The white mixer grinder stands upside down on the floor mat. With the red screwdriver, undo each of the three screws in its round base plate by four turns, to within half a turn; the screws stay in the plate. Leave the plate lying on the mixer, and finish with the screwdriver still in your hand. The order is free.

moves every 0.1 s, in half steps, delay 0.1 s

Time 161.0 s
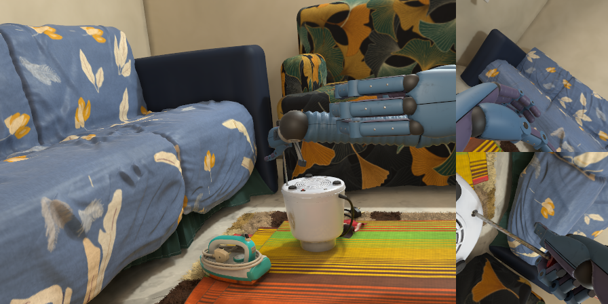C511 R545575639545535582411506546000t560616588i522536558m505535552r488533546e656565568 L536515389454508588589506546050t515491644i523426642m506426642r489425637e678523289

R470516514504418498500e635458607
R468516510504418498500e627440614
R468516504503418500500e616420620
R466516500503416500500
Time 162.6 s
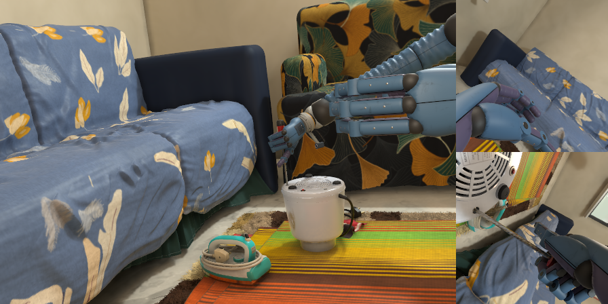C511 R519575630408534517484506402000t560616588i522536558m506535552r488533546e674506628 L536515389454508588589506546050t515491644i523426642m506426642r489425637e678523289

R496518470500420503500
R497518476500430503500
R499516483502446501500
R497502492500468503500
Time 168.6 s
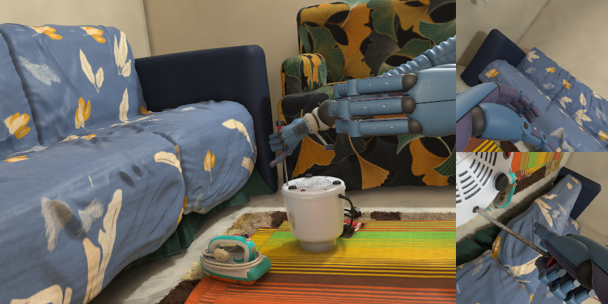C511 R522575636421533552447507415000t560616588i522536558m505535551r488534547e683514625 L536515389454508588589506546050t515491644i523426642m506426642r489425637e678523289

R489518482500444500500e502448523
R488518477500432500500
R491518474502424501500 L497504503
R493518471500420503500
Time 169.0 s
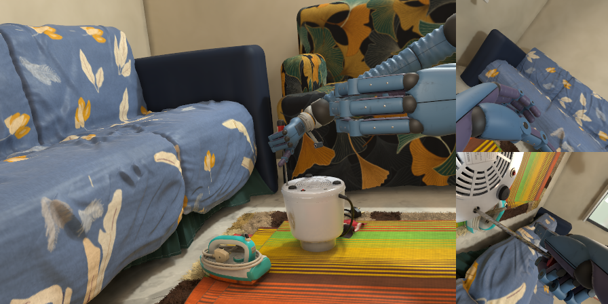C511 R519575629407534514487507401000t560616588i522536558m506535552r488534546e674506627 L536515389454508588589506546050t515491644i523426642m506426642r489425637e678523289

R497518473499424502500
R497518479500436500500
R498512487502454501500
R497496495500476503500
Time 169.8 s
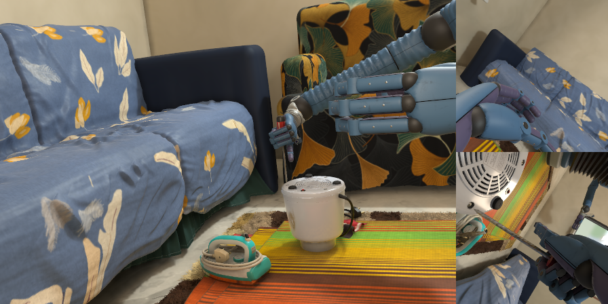C511 R519572622409533477527507404000t560616588i522537558m506535552r489533547e656505623 L536515389454508588589506546050t515491644i523426642m506426642r489425637e678523289

R503506537500582500500
R508506533500580500500
R513504527500574500500 L497506500
R516506524500568500500
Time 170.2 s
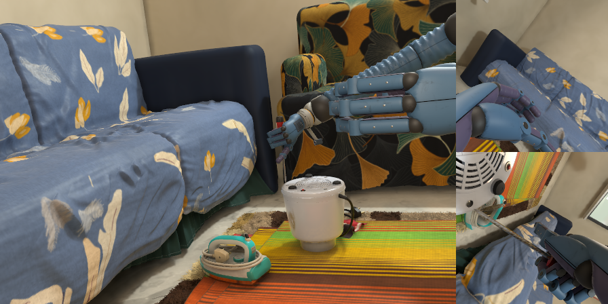C511 R520572631410533528472507404000t560616588i522537558m506535552r489533547e675505628 L536515389454508588589506546050t515491644i523426642m506426642r489425637e678523289

R516504521500566500500
R517506517500562500500
R518508516500558500500
R518508518500558500500e559584453
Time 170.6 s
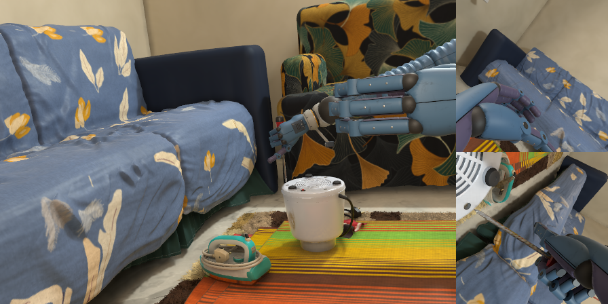C511 R524572637431533565433507426000t560616588i522537558m506535552r489533547e685516624 L536515389454508588589506546050t515491644i523426642m506426642r489425637e678523289

R522508514502568501500e539594439
R532508512503584500500e513602424
R536504510502596501500e479602414
R540506503500604500500e446594406
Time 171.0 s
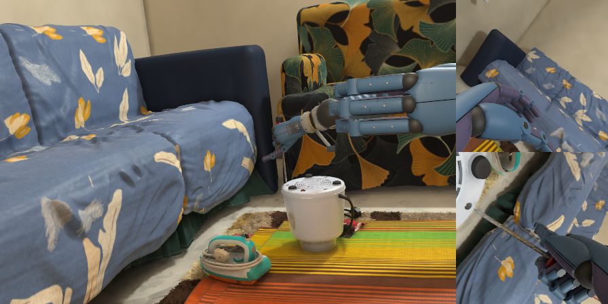C511 R532572641472533590405507468000t560616588i522537558m506535552r489533547e686538609 L536515389454508588589506546050t515491644i523426642m506426642r489425637e678523289

R542508494501608498500e417578403
R540504484503610500500e392558402
R536506476501612498500e374536408
R529508467501614498500e360512417
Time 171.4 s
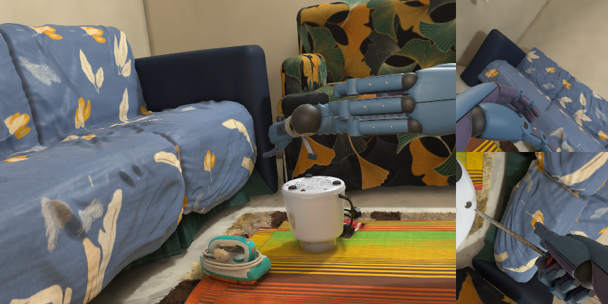C511 R545572640541534584409506542000t560616588i522537558m506535552r489533547e667555587 L536515389454508588589506546050t515491644i523426642m506426642r489425637e678523289

R520504462501608498500e364496423 L499504502
R509504465501588498500e385494420
R502506473500564497500e419498428
R497508485500534497500e466502463
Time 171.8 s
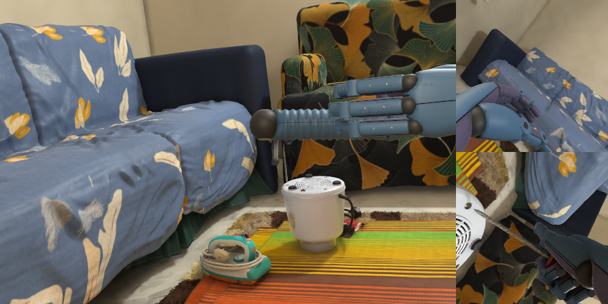C511 R552572630586534539457507590000t560616588i522537558m506535552r489533547e636556567 L536515389454508588589506546050t515491644i523426642m506426642r489425637e678523289

hold
hold
hold
hold
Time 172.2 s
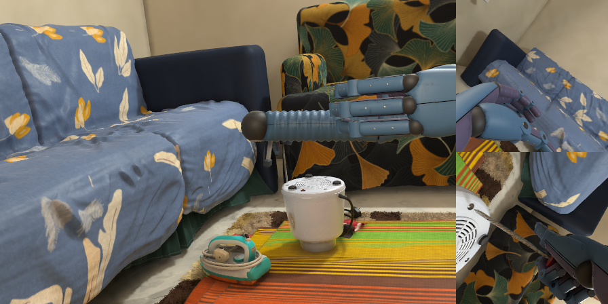C511 R552572628589533531465507594000t560616588i522537558m506535552r489533547e628556561 L536515389454508588589506546050t515491644i523426642m506426642r489425637e678523289

R496506505
hold
R495506506 L499502502
hold
hold
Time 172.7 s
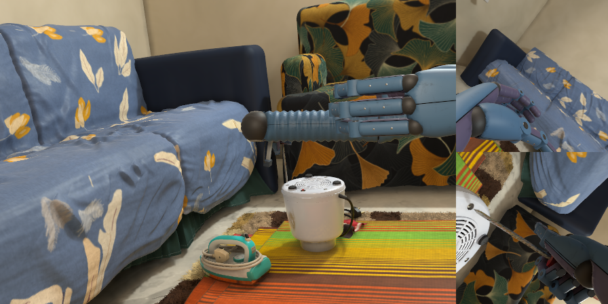C511 R552572628589533531465507594000t560616588i522537558m506535552r489533547e628555561 L536515389454508588589506546050t515491644i523426642m506426642r489425637e678523289

hold
R497514503
R497522503502500501500 L499504502
R496524502
R495518503
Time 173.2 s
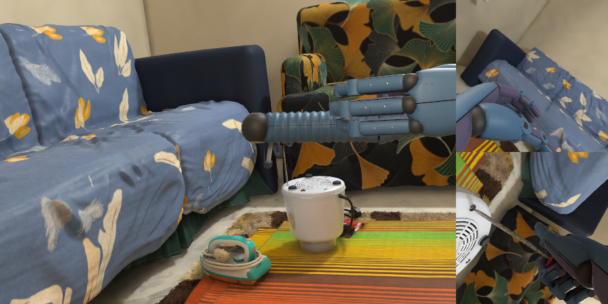C511 R553574628589533531465507594000t560616588i522537558m506535552r489533547e628556561 L536515389454508588589506546050t515491644i523426642m506426642r489425637e678523289

R496516505
R495518506500498500500
R494518510498484499500e550526509
R494518516500464497500e575544501
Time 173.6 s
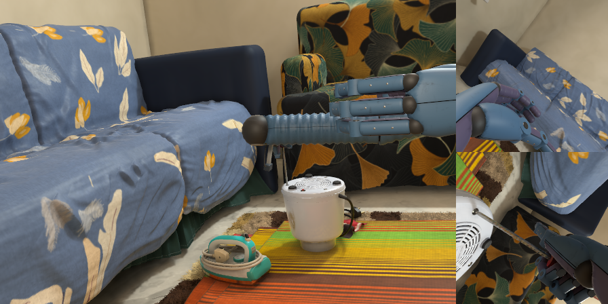C511 R552575629589534531465506593000t560616588i522536558m505535552r488534546e628556560 L536515389454508588589506546050t515491644i523426642m506426642r489425637e678523289

R492516525501444496500e612552514
R488516529501428496500
R482516530504420495500 L497502503
R478516526504418495500
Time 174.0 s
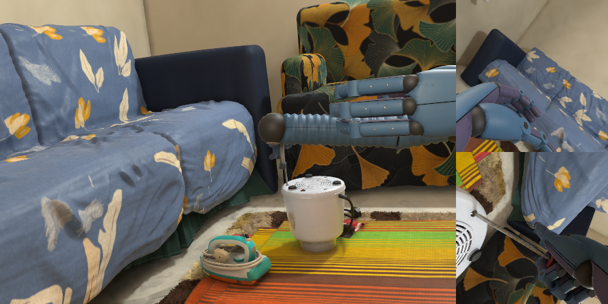C511 R550575635571535561434506575000t560616588i522536558m505535552r488534546e643563561 L536515389454508588589506546050t515491644i523426642m506426642r489425637e678523289

R475514520504418495500
R473514516505420497500e642482595
R470516514505420497500e635462607
R468516510504418498500e627442614
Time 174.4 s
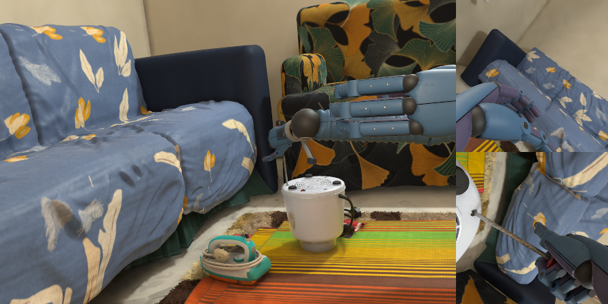C511 R542575641526535590404506526000t560616588i522536558m505535551r488534546e668564575 L536515389454508588589506546050t515491644i523426642m506426642r489425637e678523289

R468516504504418498500e619422620
R467516501504418501500e602400627
R469516497503422500500e584386627
R471516491503426500500e561368626
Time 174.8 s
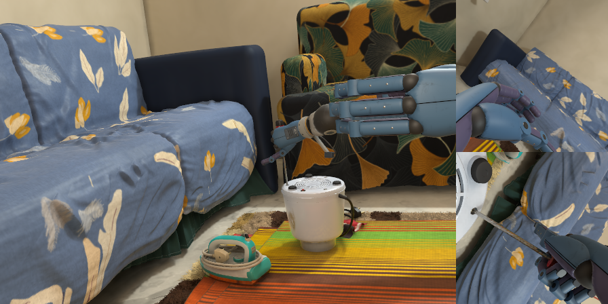C511 R532575641473534590405506470000t560616588i522536558m505535551r488534547e685551596 L536515389454508588589506546050t515491644i523426642m506426642r489425637e678523289

R477516490502434501500e543364613 L497504500
R482516493502442501500
R482518490502448501500
R484518489502448501500
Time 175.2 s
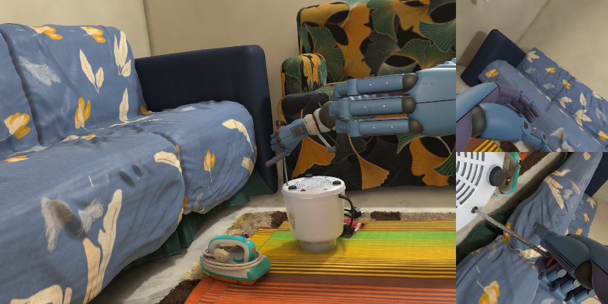C511 R525575638436533569428507430000t560616588i522536558m505535551r488534547e687526617 L536515389454508588589506546050t515491644i523426642m506426642r489425637e678523289

R486516485500448503500e506400555
R488516487499448502500e507426538
R489518482500442500500e503450524
R488518477502432501500
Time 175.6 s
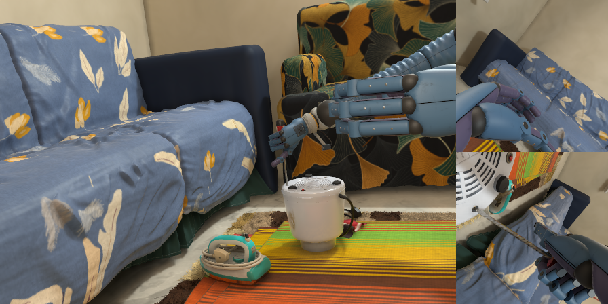C511 R521575634416533542457506410000t560616588i522536558m505535551r488534547e680509627 L536515389454508588589506546050t515491644i523426642m506426642r489425637e678523289

R489518472502424501500 L499504502
R492518472502420501500
R497518473502422501500
R498518477500436503500
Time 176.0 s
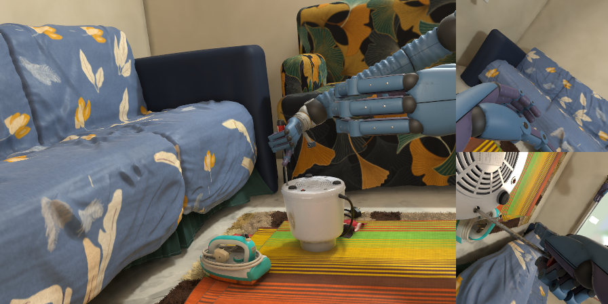C511 R519575626406533495507506400000t560616588i522537558m506535552r488533546e666507625 L536515389454508588589506546050t515491644i523426642m506426642r489425637e678523289

R499514486499454502500
R497498495499474502500
R495486503500496503500
R495486515500526503500e604446557
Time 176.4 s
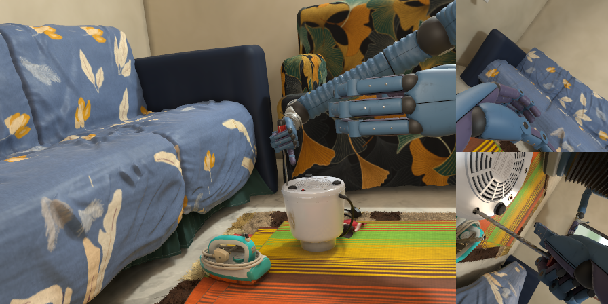C511 R520575620413533464540506409000t560616588i522537558m506535552r489533547e651508620 L536515389454508588589506546050t515491644i523426642m506426642r489425637e678523289

R498496524502552501500
R501508530500570500500
R503506534499580502500
R508504533499582502500
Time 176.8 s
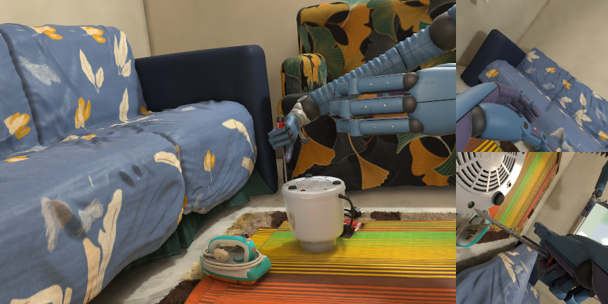C511 R518572625406533493510507401000t560616588i522537558m506535552r489533547e666506626 L536515389454508588589506546050t515491644i523426642m506426642r489425637e678523289

R514504530500578500500
R516506527500574500500 L497506500
R516506524500570500500
R518508518500566500500
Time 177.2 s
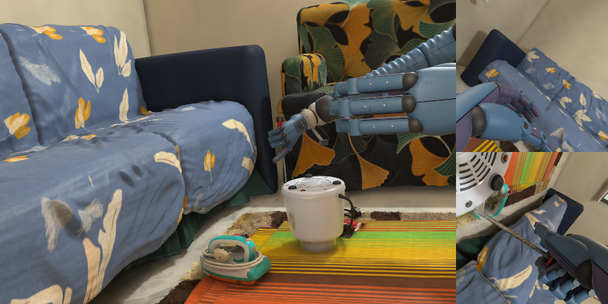C511 R521572634416532544455506411000t560616588i522537558m506535552r489533547e682510627 L536515389454508588589506546050t515491644i523426642m506426642r489425637e678523289

R520506517500564500500e570580458
R523508517500566500500
R527508515500576500500
R534508513500586500500
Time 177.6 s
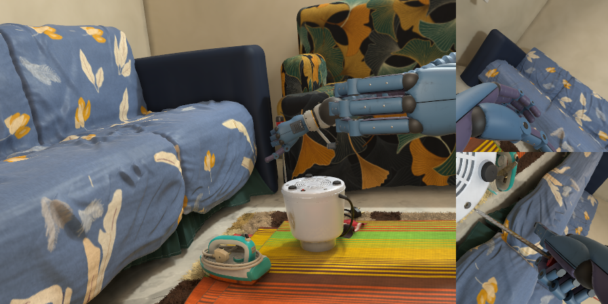C511 R527572639445533577420506440000t560616588i522537558m506535552r489533547e688528617 L536515389454508588589506546050t515491644i523426642m506426642r489425637e678523289

R537508506502596501500e471590420
R540506500503600500500
R539506491503604500500
R538506483501610498500
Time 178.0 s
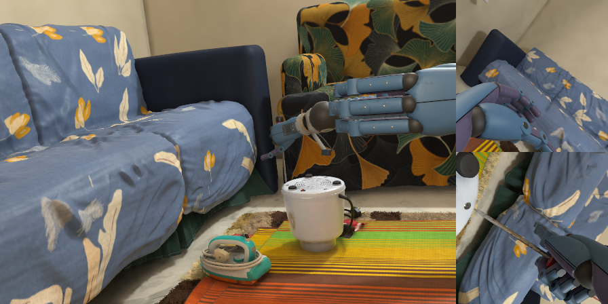C511 R538572642502533594400506499000t560616588i522537558m506535552r489533547e678549598 L536515389454508588589506546050t515491644i523426642m506426642r489425637e678523289

R533506473500614500500e370532409 L499504502
R527506465500614500500e361506423
R517504462501604498500e369494425
R506506466500584497500e391496418
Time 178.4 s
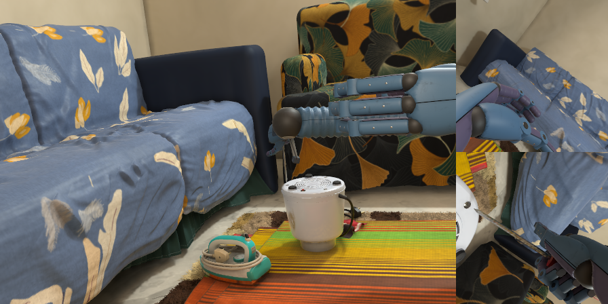C511 R550572636568534565429506570000t560616588i522537558m506535552r489533547e649557577 L536515389454508588589506546050t515491644i523426642m506426642r489425637e678523289

R500506476500558497500e430498435 L499504502
R496508489501528498500e477502472
R496508499
hold
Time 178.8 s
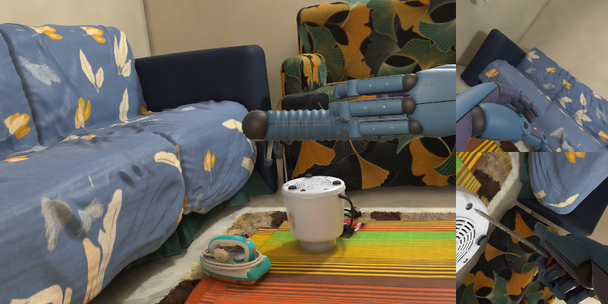C511 R553572629589533531465506594000t560616588i522537558m506535552r489533547e628555562 L536515389454508588589506546050t515491644i523426642m506426642r489425637e678523289

hold
hold
R496514502498500499500e525512505 L499504502
R497522503e524516497 Le549480505
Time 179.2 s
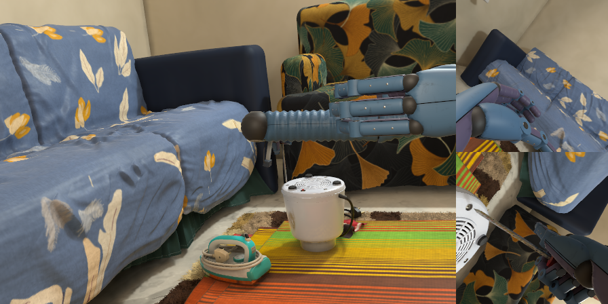C511 R552572628589533531465506594000t560616588i522537558m506535552r489533547e628555562 L536515389454508588589506546050t515491644i523426642m506426642r489425637e678523289

R496522505e522518493
R496518505e522518495
R495516503
R496518505500498500500
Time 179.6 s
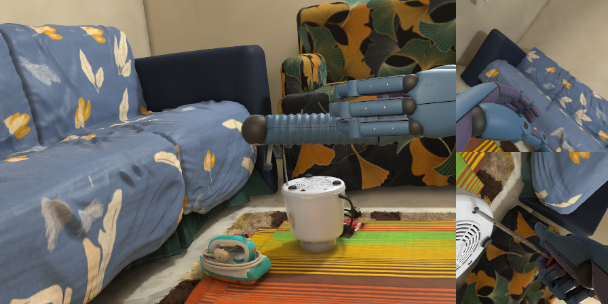C511 R553575628590533531466507594000t560616588i522537558m506535552r489533547e627556558 L536515389454508588589506546050t515491644i523426642m506426642r489425637e678522288

R495518509498482499500
R494516516498464499500 L497504503
R490516523500444497500
R485516530501428496500
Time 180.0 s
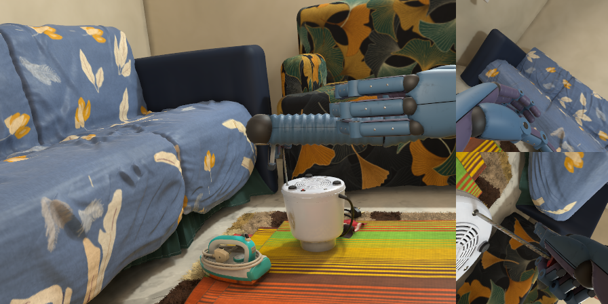C511 R552575630584535541454507589000t560616588i522536558m505535552r488533546e632559559 L536515389454508588589506546050t515491644i523426642m506426642r489425637e678522289

R481516528503422497500
R481516526503420497500
R476514522504420495500e646498585
R473514516505418497500e641480597
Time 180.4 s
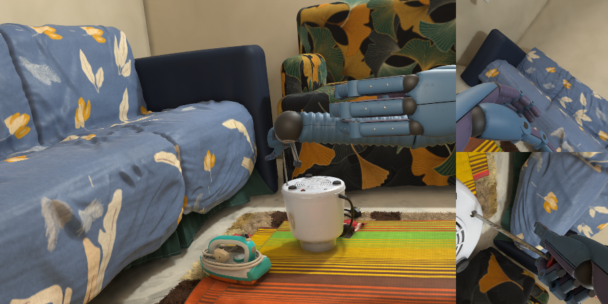C511 R546575638552535578415506553000t560616588i522536558m505535552r488534546e656565567 L536515389454508588589506546050t515491644i523426642m506426642r489425637e677522289

R468514512504418498500e634462604
R469516508504418498500e626444611
R469516505504420498500e615424617 L499502502
R466516500503420500500e602404624
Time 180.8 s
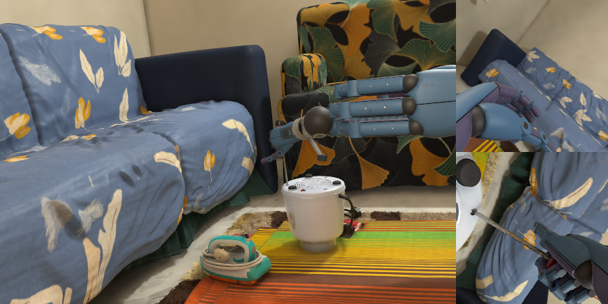C511 R537575642501534594400506498000t560616588i522536558m505535551r488534546e678559585 L536515389454508588589506546050t515491644i523426642m506426642r489425637e677523288

R467516495502420501500
R470516492502422501500e564366628
R477516490502432501500e544364614
R482516490502442501500
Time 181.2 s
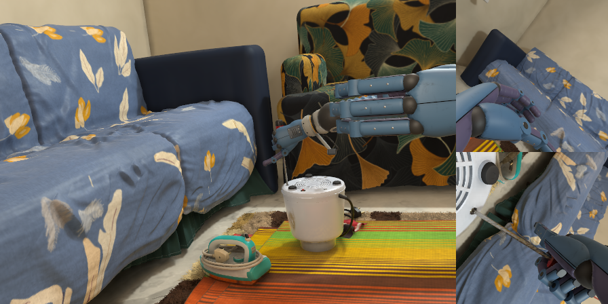C511 R528575640451534580416507446000t560616588i522536558m505535551r488534547e688539608 L536515389454508588589506546050t515491644i523426642m506426642r489425637e677522288

R484516489502448501500
R484516489500448503500
R486516488499448502500e503398552 L497504500
R488518487500448500500e499414541
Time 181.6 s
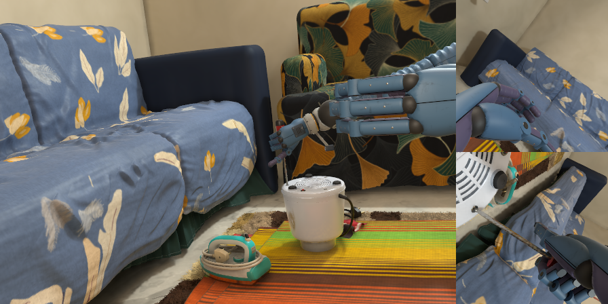C511 R523575636424533557442507419000t560616588i522536558m505535551r488534547e684516624 L536515389454508588589506546050t515491644i523426642m506426642r489425637e677523288

R487518481500442500500
R488518477499432502500
R491518474500422503500
R495518472502418501500
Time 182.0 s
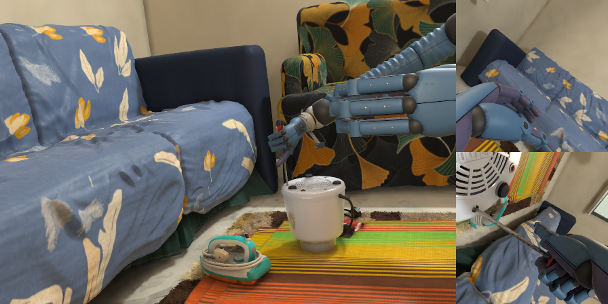C511 R519575630408533521480506402000t560616588i522536558m505535551r488534547e673505628 L536515389454508588589506546050t515491644i523426642m506426642r489425637e677522288

R497518473500426500500
R498518480499440502500 L499504502
R498510487500458503500
R498494496500478503500e523452528
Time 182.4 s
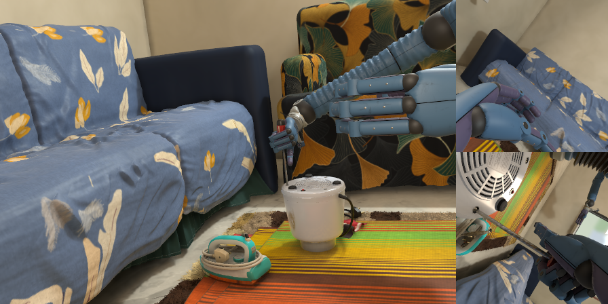C511 R519575622410533473530506405000t560616588i522536558m506535552r488534546e654505623 L536515389454508588589506546050t515491644i523426642m506426642r489425637e677522288

R498486506500504503500
R496488517500532503500
R496502526500556500500
R501506533500574500500 L496506502
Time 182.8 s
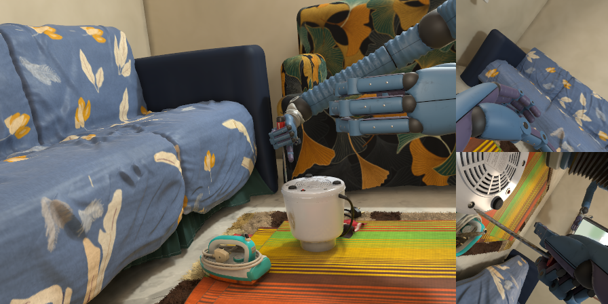C511 R519572622409532474529507405000t560616588i522537558m506535552r489534547e656503625 L536515389454508588589506546050t515491644i523426642m506426642r489425637e678522288

R506504536500582500500
R511506530500572500500 L499506502
R510506522499558502500
R512506520499550502500e589494510
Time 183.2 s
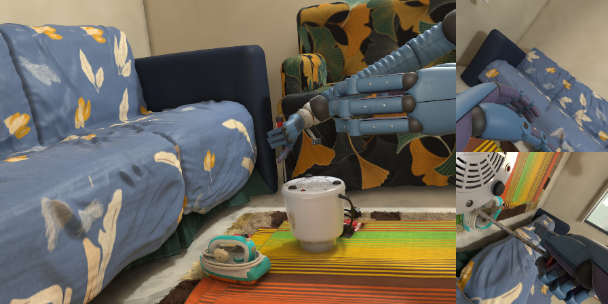C511 R519572630408533523478507403000t560616588i522537558m506535552r489534547e675504629 L536515389454508588589506546050t515491644i523426642m506426642r489425637e678523288

R511506518500548500500e582512502 L497504500
R510506516501546498500
R514512512500544497500
R512504513500544500500
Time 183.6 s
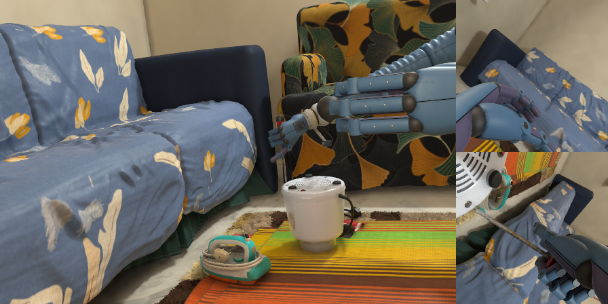C511 R523572635422533553446507416000t560616588i522537558m506535552r489534547e683511626 L536515389454508588589506546050t515491644i523426642m506426642r489425637e677522288

R515506513500544500500e568588448
R515510513500544500500
R515506513502546501500
R522510511500562500500
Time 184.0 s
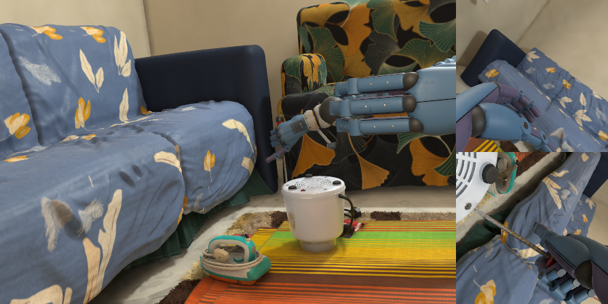C511 R526572639441533574424507436000t560616588i522537558m506535552r489534547e689530615 L536515389454508588589506546050t515491644i523426642m506426642r489425637e677522288

R529508512500580500500e496616394
R536508507500592500500e465610384
R541506501503598500500e436592382
R541506493503604500500e406572382
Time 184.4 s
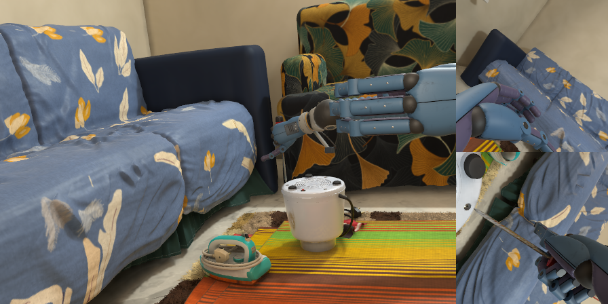C511 R534572642484534593402507481000t560616588i522537558m506535552r489534547e683554593 L536515389454508588589506546050t515491644i523426642m506426642r489425637e677522288

R538504483503608500500e381546390
R535506475501612498500e363520401 L499506502
R529504467501612498500e353494419
R518506463501604498500e362474440
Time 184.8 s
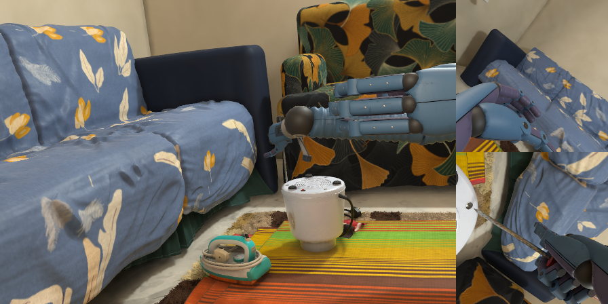C511 R547572639552534579415507553000t560616588i522537558m506535552r489534547e656564569 L536515389454508588589506546050t515491644i523426642m506426642r489425637e677522289

R509506465501586498500e389466463
R501504474500562497500
R496506489498532499500
L497502503
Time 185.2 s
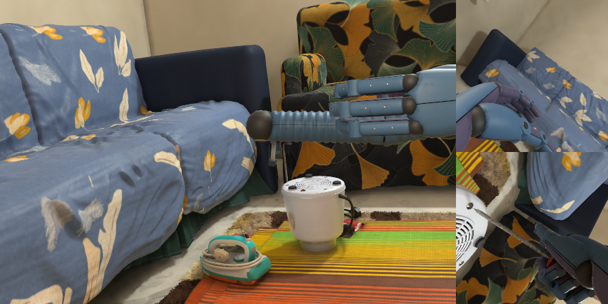C511 R553572629588533535461507592000t560616588i522537558m506535552r489534547e629557559 L536515389454508588589506546050t515491644i523426642m506426642r489425637e678523289

R496508502500502500500
hold
R495508503 L499504502
R496514505
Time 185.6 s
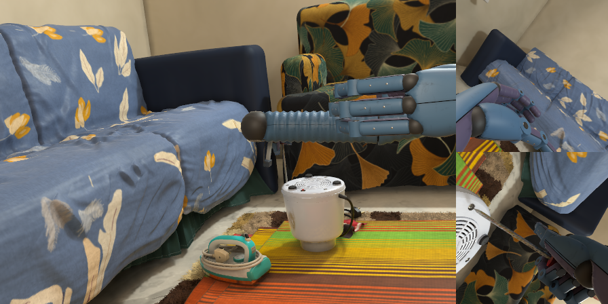C511 R552572628589533530466507594000t560616588i522537558m506535552r489534547e627556558 L536515389454508588589506546050t515491644i523426642m506426642r489425637e678523289

R496520505
R495520503502500501500
R495516503
R496518505
